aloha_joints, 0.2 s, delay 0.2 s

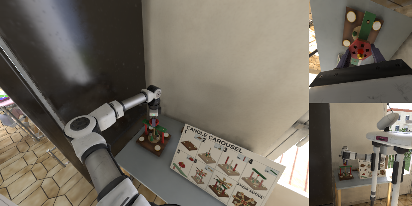R joints -70 97 91 95 83 88 47, 736 202 966, 0 0 -100, 95 30 -1, 57. Torso joints 677. Base. Camera 253 29 1485, 77 27 -58, 33 -94 0
[-1.221, 1.687, 1.596, 1.662, 1.452, 1.537, 0.829, 0.52, 0.677, 0.000, 0.000, 0.000]

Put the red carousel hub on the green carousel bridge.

[-1.221, 1.685, 1.598, 1.662, 1.454, 1.535, 0.829, 0.65, 0.677, 0.000, 0.000, 0.000]
